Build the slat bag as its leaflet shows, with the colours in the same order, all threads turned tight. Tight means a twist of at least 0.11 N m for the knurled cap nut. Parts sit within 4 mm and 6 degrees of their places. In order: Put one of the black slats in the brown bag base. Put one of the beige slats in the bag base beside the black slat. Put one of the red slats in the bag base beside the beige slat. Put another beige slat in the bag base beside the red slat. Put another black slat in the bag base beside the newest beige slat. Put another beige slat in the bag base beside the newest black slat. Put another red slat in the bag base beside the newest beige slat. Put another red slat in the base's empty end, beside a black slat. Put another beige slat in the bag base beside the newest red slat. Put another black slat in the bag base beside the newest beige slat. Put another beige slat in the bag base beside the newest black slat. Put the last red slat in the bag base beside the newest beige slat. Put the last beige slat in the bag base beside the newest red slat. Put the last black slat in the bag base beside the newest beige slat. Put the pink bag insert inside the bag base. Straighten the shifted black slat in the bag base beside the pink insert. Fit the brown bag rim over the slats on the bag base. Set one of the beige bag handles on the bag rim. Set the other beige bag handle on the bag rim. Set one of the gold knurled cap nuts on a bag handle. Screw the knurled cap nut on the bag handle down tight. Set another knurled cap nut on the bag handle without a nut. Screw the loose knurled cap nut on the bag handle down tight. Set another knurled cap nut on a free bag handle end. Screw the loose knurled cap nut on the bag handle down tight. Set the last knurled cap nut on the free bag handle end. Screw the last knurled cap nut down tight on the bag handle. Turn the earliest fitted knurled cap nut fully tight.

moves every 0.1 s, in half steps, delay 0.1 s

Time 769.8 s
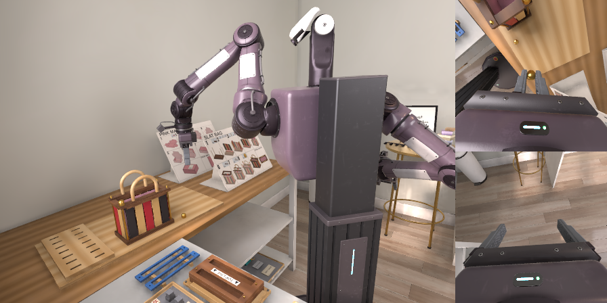C516 R680639552548573549571500430110e673580440 L453581504500600501475499597017e519471499

L402464431500474500500
L397478428500474500500
L397486426498472502500
L397496426498472502500
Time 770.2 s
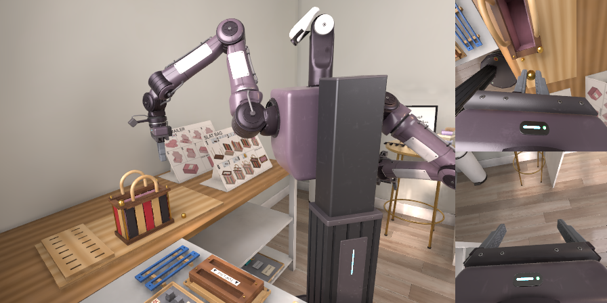C516 R680639552548573549571500430110e673580440 L432573490501600500457500590017e503469494

L397502428500474502500
L397512428500474500500e403520447
L402520431500474500500
L422532443500480502500
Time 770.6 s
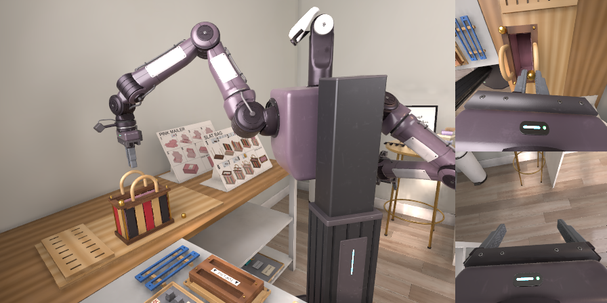C516 R680639552548573549571500430110e673580440 L409574474501600500439501579017e482472485

L444542460500486502500
L469552477500492502500
L488558490
L500550498
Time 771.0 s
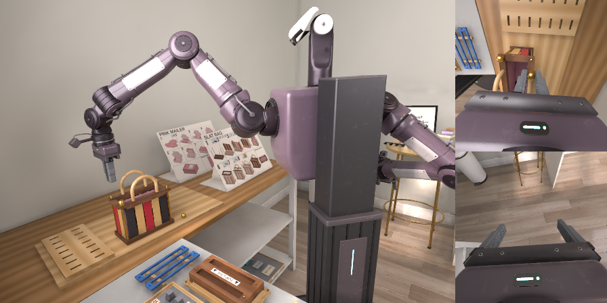C516 R680639551548573549571500430110e673580440 L396583465501600500430500571017e467480478

L502534500
L502518500
L504508499
hold
